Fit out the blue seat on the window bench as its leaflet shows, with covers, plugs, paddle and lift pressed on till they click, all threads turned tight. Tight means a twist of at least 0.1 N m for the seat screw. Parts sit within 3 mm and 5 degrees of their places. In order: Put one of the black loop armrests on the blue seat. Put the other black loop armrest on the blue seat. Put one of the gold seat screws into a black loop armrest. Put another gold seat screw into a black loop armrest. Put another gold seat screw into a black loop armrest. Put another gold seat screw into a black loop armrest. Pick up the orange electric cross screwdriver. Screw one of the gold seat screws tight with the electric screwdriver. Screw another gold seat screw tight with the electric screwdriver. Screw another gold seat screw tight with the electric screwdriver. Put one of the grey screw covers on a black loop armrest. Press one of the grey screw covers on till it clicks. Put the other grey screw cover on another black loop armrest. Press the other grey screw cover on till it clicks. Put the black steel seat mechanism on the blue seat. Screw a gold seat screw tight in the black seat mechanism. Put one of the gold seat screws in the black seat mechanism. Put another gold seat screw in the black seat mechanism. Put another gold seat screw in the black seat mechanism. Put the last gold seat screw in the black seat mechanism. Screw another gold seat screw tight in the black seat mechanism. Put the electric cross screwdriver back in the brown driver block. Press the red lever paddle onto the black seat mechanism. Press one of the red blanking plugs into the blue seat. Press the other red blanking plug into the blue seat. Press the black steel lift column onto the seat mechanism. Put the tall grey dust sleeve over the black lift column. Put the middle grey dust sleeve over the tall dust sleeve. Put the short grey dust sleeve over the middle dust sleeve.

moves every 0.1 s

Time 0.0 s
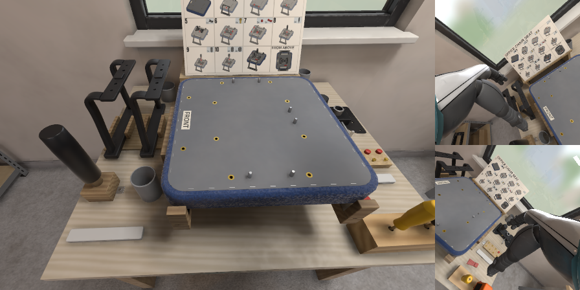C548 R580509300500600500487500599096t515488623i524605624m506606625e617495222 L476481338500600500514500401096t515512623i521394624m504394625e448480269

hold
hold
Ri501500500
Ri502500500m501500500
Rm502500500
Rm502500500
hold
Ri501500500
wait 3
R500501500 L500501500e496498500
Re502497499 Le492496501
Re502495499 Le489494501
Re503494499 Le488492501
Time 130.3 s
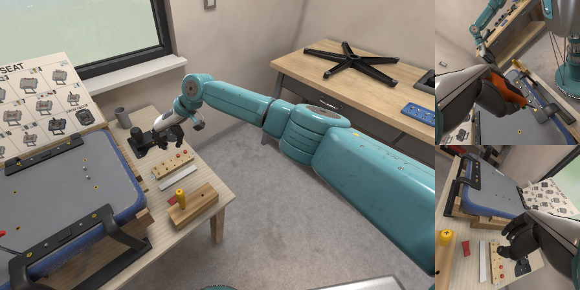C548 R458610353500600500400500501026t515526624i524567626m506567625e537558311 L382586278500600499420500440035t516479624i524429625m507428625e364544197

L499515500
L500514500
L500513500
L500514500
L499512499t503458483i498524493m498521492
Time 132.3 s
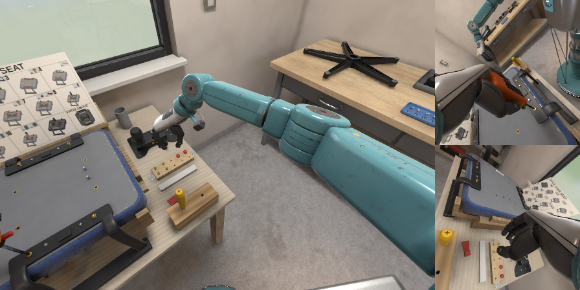C548 R458610353500600500400500501026t515526624i524567626m506567625e537558311 L381590279500600501421500439035t517479624i525429626m505429625e364544196

hold
hold
hold
hold
hold
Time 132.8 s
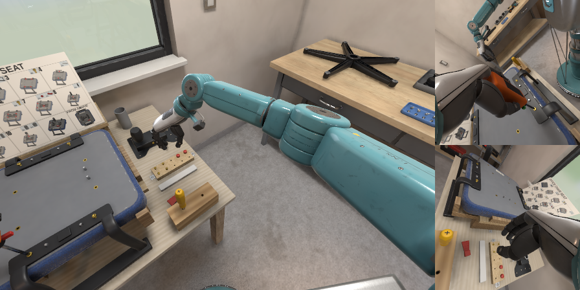C548 R458610353500600500400500501026t515526624i524567626m506567625e537558311 L381590279500600501421500439035t517479624i525429626m505429625e364544196

hold
hold
hold
hold
hold
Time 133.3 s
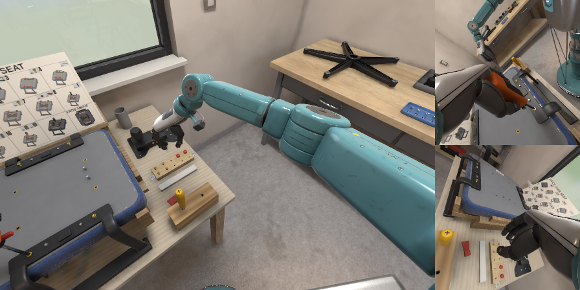C548 R458610353500600500400500501026t515526624i524567626m506567625e537558311 L381590279500600501421500439035t517479624i525429626m505429625e364544196

hold
hold
hold
hold
hold
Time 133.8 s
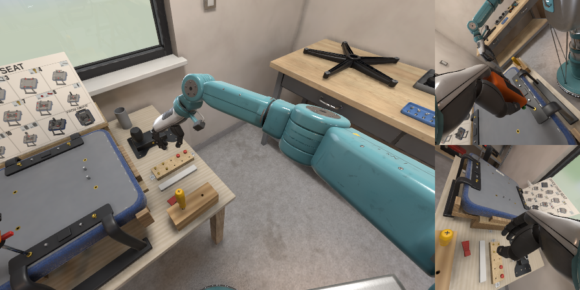C548 R458610353500600500400500501026t515526624i524567626m506567625e537558311 L381590279500600501421500439035t517479624i525429626m505429625e364544196

hold
hold
hold
hold
hold
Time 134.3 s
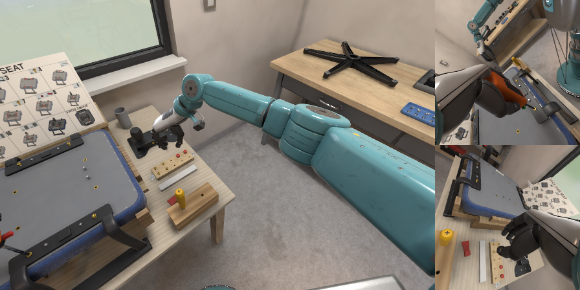C548 R458610353500600500400500501026t515526624i524567626m506567625e537558311 L381590279500600501421500439035t517479624i525429626m505429625e364544196

hold
hold
hold
hold
hold
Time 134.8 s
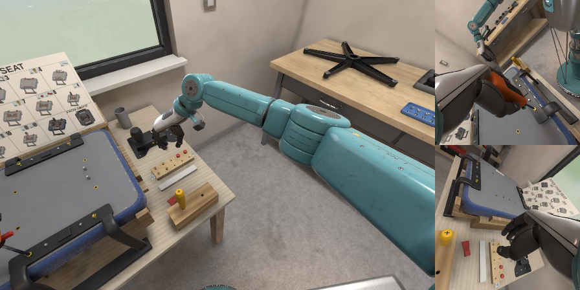C548 R458610353500600500400500501026t515526624i524567626m506567625e537558311 L381590279500600501421500439035t517479624i525429626m505429625e364544196

hold
hold
hold
hold
hold
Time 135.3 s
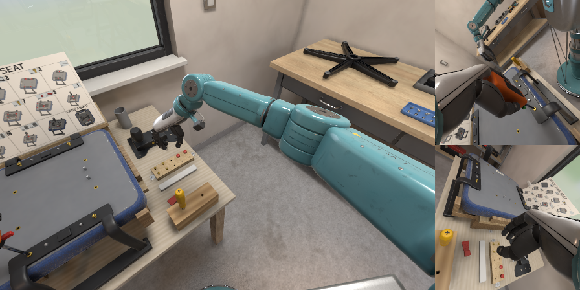C548 R458610353500600500400500501026t515526624i524567626m506567625e537558311 L381590279500600501421500439035t517479624i525429626m505429625e364544196

hold
L499506499
L499505499
L500504499
L500502499
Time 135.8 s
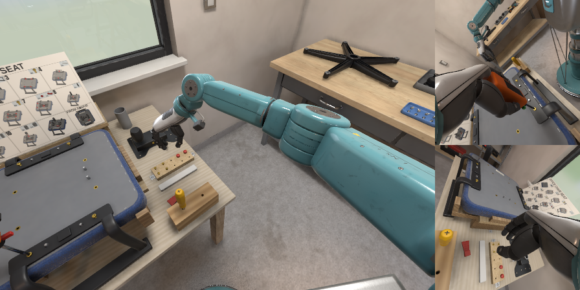C548 R458610353500600500400500501026t515526624i524567626m506567625e537558311 L382590279500600500421500439035t517479624i525429626m505429625e364544196

L500501499
L500500500
L500499500
L501497500
L501496500
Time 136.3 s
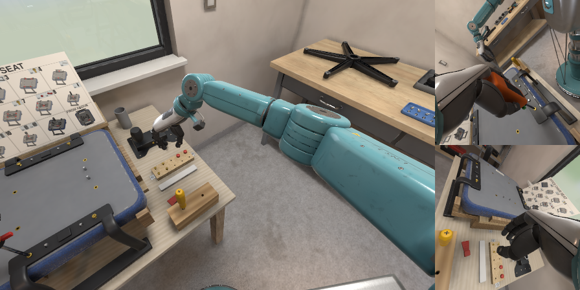C548 R458610353500600500400500501026t515526624i524567626m506567625e537558311 L382590279500600500421500439035t517479624i525428626m505429625e365544196

L501495501
L501496501
L500496500
L500497500
L500496500
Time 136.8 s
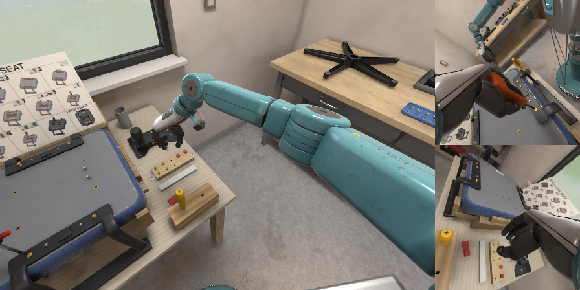C548 R458610353500600500400500501026t515526624i524567626m506567625e537558311 L382588279500600500421500439035t517479624i525428626m505429625e364544197

L501496500
L500494500
L499491499
L499488499
L499489499
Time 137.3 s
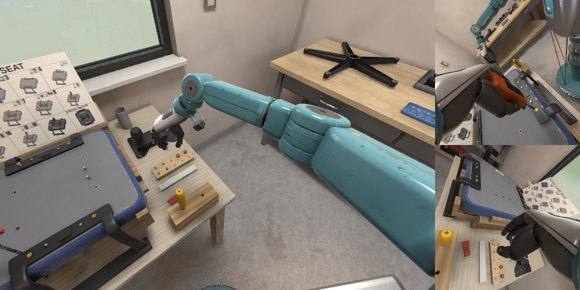C548 R458610353500600500400500501026t515526624i524567626m506567625e537558311 L382584279500600500421500439035t517479624i525428626m505429625e364543197

L499492500
L499496500
L500498500
hold
hold
L500503500
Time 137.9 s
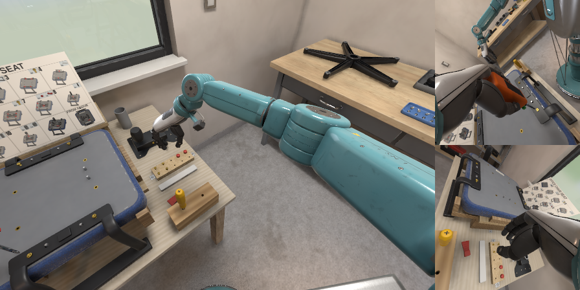C548 R458610353500600500400500501026t515526624i524567626m506567625e537558311 L381583279500600500421500439035t517479624i525428626m505429625e364543197

L500509500
L500514500
L500516500
L500516500
L501515500500501500500
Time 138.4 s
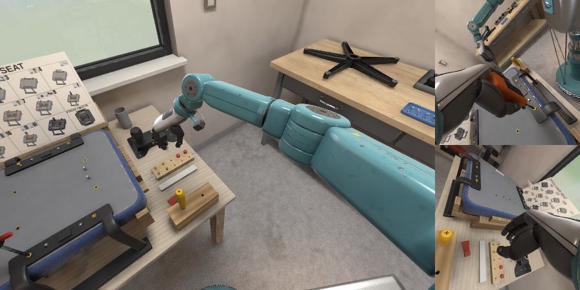C548 R458610353500600500400500501026t515526624i524567626m506567625e537558311 L381590279500600500421500439035t517479624i525429626m505429625e364543196

L501514500
L500515499
L498513499
L498511498
L498510498
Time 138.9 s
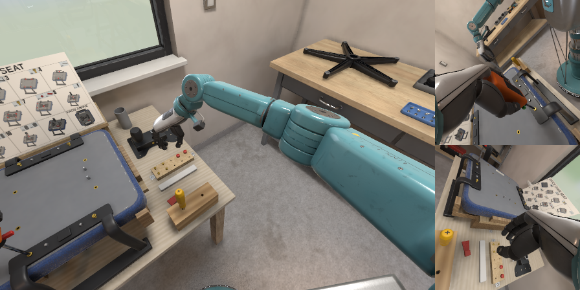C548 R458610353500600500400500501026t515526624i524567626m506567625e537558311 L381590279500600501421500439035t518479624i525429626m505429625e364543197

hold
hold
L499508499
hold
L499507499
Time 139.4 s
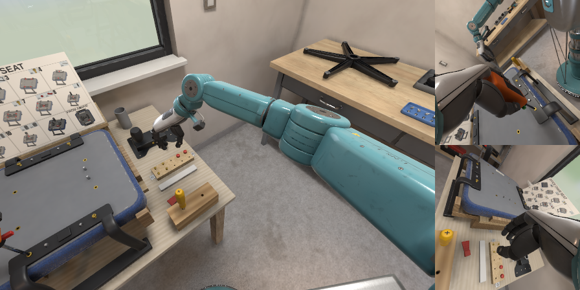C548 R458610353500600500400500501026t515526624i524567626m506567625e537558311 L381590279500600500421500439035t518479624i525429626m505429625e364543197

hold
hold
L499506498
hold
L500507499
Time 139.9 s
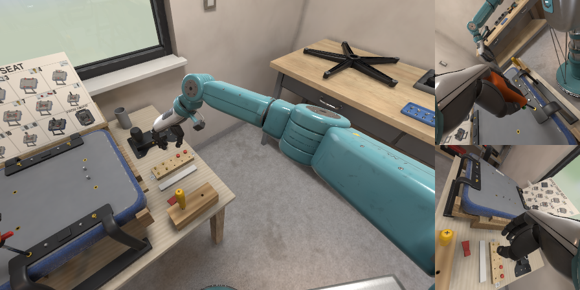C548 R458610353500600500400500501026t515526624i524567626m506567625e537558311 L381590279500600500421500439035t518479624i525429626m505429625e364543197

hold
hold
L499506499
hold
hold
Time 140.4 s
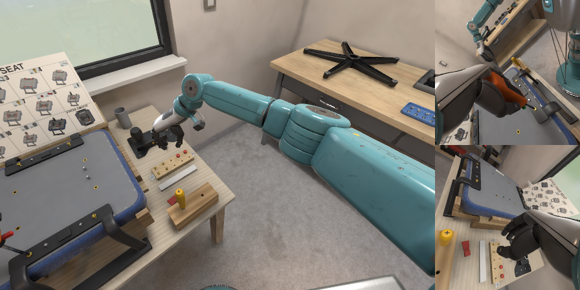C548 R458610353500600500400500501026t515526624i524567626m506567625e537558311 L381590279500600500421500439035t518479624i525429626m505429625e364543197

hold
L500507499
hold
hold
hold
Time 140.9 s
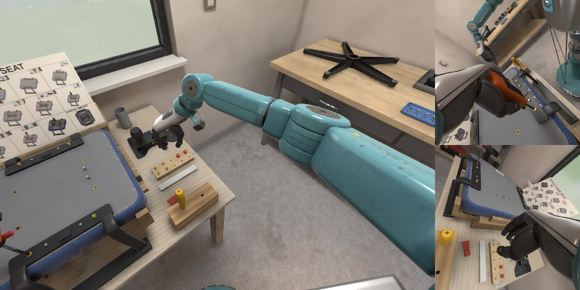C548 R458610353500600500400500501026t515526624i524567626m506567625e537558311 L381590279500600500421500439035t518479624i525429626m505429625e364543197

hold
hold
hold
hold
hold
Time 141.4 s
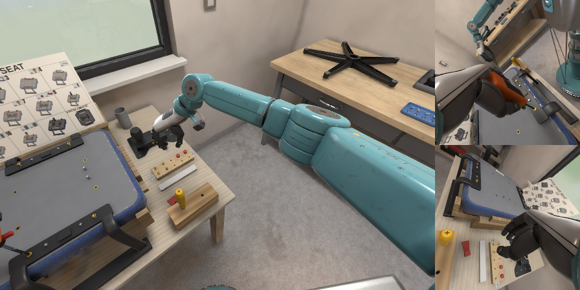C548 R458610353500600500400500501026t515526624i524567626m506567625e537558311 L381590279500600500421500439035t518479624i525429626m505429625e364543197

hold
hold
hold
hold
hold
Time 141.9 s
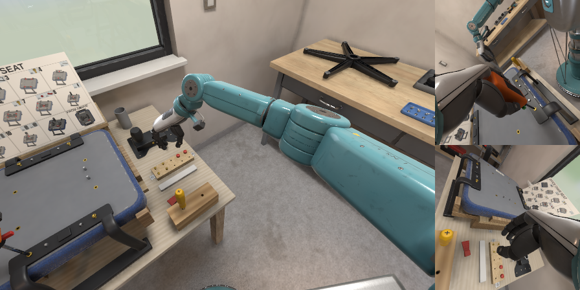C548 R458610353500600500400500501026t515526624i524567626m506567625e537558311 L381590279500600500421500439035t518479624i525429626m505429625e364543197

hold
hold
hold
hold
hold
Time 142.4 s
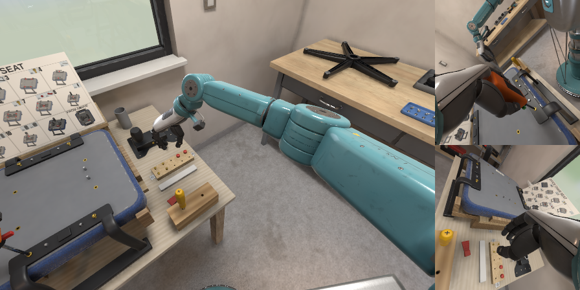C548 R458610353500600500400500501026t515526624i524567626m506567625e537558311 L381590279500600500421500439035t518479624i525429626m505429625e364543197

hold
hold
hold
hold
hold
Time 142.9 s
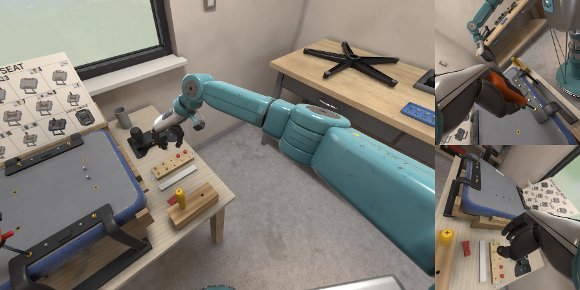C548 R458610353500600500400500501026t515526624i524567626m506567625e537558311 L381590279500600500421500439035t518479624i525429626m505429625e364543197

hold
hold
hold
hold
hold
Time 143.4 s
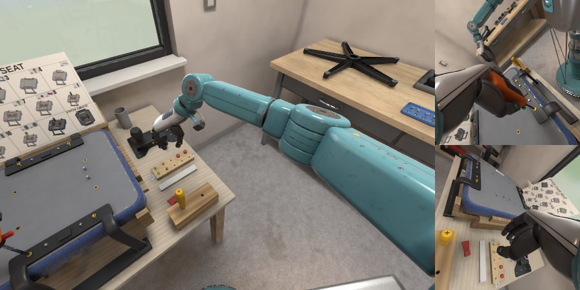C548 R458610353500600500400500501026t515526624i524567626m506567625e537558311 L381590279500600500421500439035t518479624i525429626m505429625e364543197

hold
hold
hold
hold
hold
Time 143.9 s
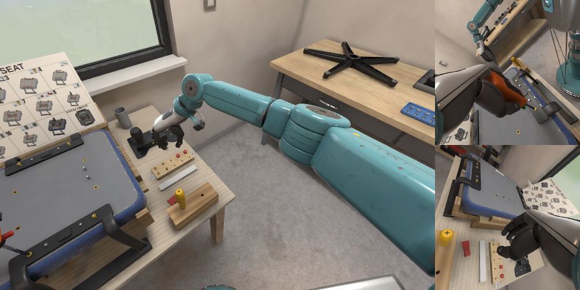C548 R458610353500600500400500501026t515526624i524567626m506567625e537558311 L381590279500600500421500439035t518479624i525429626m505429625e364543197

hold
hold
hold
L499505499
L500503499499500500500
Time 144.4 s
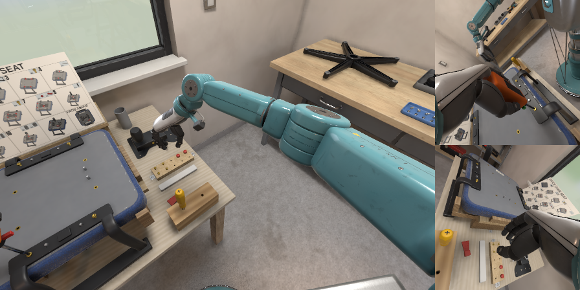C548 R458610353500600500400500501026t515526624i524567626m506567625e537558311 L381590279500600500421500439035t518479624i525429626m505429625e364543197

L503502501498500502500
L506502504496500504500
L508502506495500505500
L508503506495500505500
L508503506495501506500
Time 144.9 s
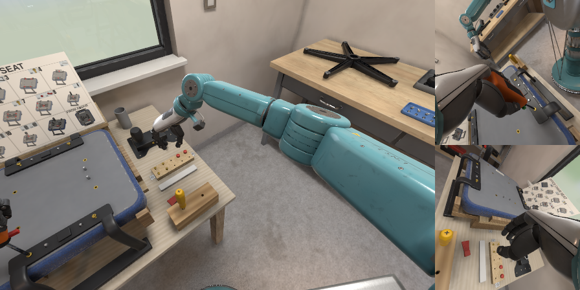C548 R458610353500600500400500501026t515526624i524567626m506567625e537558311 L385590281492599494421490439035t518479624i525429626m505429625e362541201

L508503505496501506500
L505503503497500503500
hold
hold
hold
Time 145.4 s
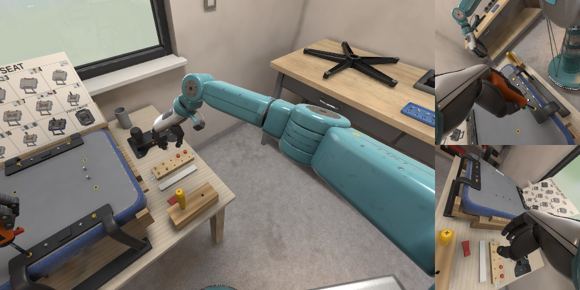C548 R458610353500600500400500501026t515526624i524567626m506567625e537558311 L386591283488599490422484440035t518479624i525429626m505429625e361540205

hold
hold
hold
hold
hold
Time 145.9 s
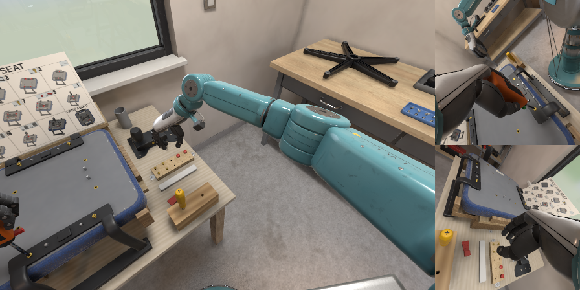C548 R458610353500600500400500501026t515526624i524567626m506567625e537558311 L386591283488599490422484440035t518479624i525429626m505429625e361540205

hold
hold
hold
hold
hold
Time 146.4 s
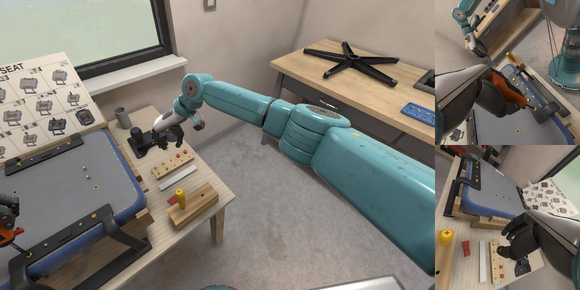C548 R458610353500600500400500501026t515526624i524567626m506567625e537558311 L386591283488599490422484440035t518479624i525429626m505429625e361540205

hold
hold
hold
hold
hold
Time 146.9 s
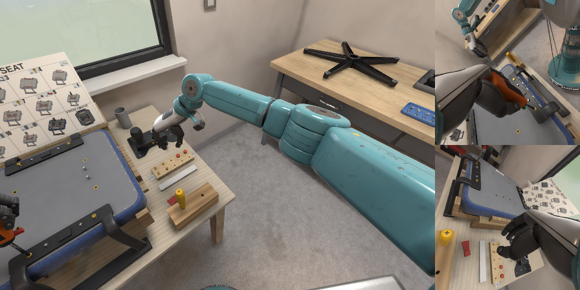C548 R458610353500600500400500501026t515526624i524567626m506567625e537558311 L386591283488599490422484440035t518479624i525429626m505429625e361540205

hold
R500500500
hold
hold
hold
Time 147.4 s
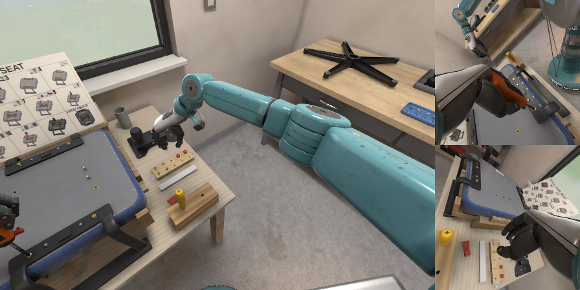C548 R458610353500600500400500501026t515526624i524567626m506567625e537558311 L386591283488599490422484440035t518479624i525429626m505429625e361540205

hold
hold
hold
hold
hold
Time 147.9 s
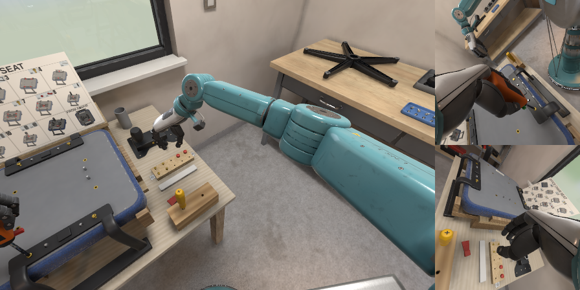C548 R458610353500600500400500501026t515526624i524567626m506567625e537558311 L386591283488599490422484440035t518479624i525429626m505429625e361540205

hold
hold
hold
hold
hold
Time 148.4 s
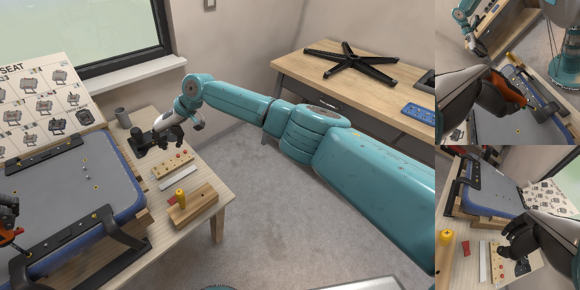C548 R458610353500600500400500501026t515526624i524567626m506567625e537558311 L386591283488599490422484440035t518479624i525429626m505429625e361540205

hold
hold
hold
L500501501499500501500
L501500501
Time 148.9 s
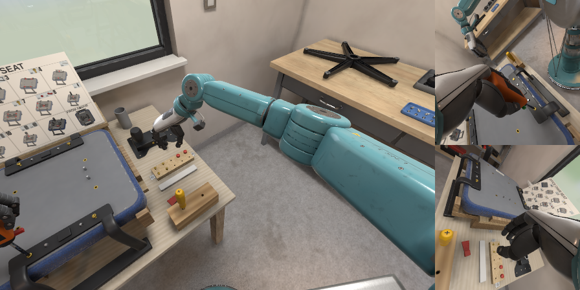C548 R458610353500600500400500501026t515526624i524567626m506567625e537558311 L386591283487599489422483440035t518479624i525429626m505429625e361540205

L502499502499501502500
L503498502499501502500
L502496501499500501500
hold
L499498500
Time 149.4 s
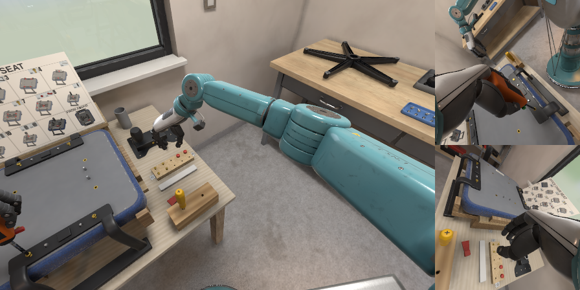C548 R458610353500600500400500501026t515526624i524567626m506567625e537558311 L387590283485598488422481441035t517479624i525429626m505429625e361539207

hold
L500498500
hold
hold
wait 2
L497498498501500498500
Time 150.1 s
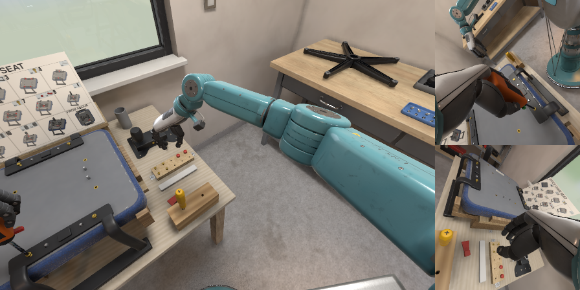C548 R458610353500600500400500501026t515526624i524567626m506567625e537558311 L387589283486598488422481441035t517479624i525429626m505429625e361539207

L493497495503500496500
L491497492505500494500
L490497491506500493500
L489498492505500493500
L490499493505500493500
